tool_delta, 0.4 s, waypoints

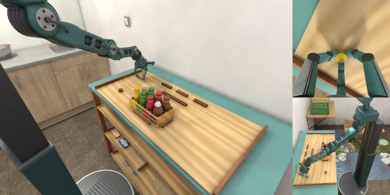R -53 552 1082, 3 100 6, -64 7 -76, 27, tips 0 -22 152, 19 11 152, -19 11 152. Base. Camera 577, -2 57 82, 100 4 0

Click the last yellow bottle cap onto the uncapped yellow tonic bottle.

R503501494500500501483t500515493i480489489m520489489 B500500500
